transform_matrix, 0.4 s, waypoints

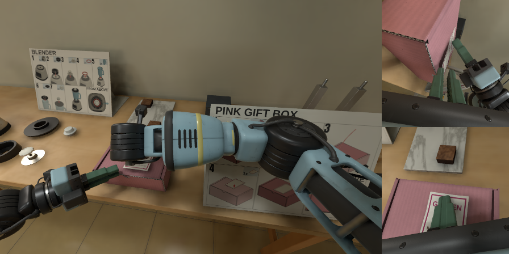R 535 153 93, 63 14 -76, 21 -98 -1, 0. L 428 219 97, 60 -76 -24, 14 -20 97, 9. Base. Head 0 43. Camera 203 0 477, 73 0 -68, 0 -100 0
right matrix: 0.744 0.212 0.634 0.535 0.155 -0.977 0.144 0.153 0.650 -0.009 -0.760 0.093; gripper: 0.000
left matrix: 0.786 0.145 0.601 0.428 0.618 -0.196 -0.761 0.219 0.008 0.970 -0.244 0.097; gripper: 0.009
base: 0.000 0.000 0.000
head: 0.001 0.747

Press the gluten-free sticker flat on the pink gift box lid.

right matrix: 0.758 0.153 0.634 0.532 0.114 -0.988 0.103 0.153 0.643 -0.006 -0.766 0.098
left matrix: 0.785 0.149 0.601 0.401 0.620 -0.196 -0.760 0.255 0.005 0.969 -0.246 0.113; gripper: 0.023
head: -0.002 0.747
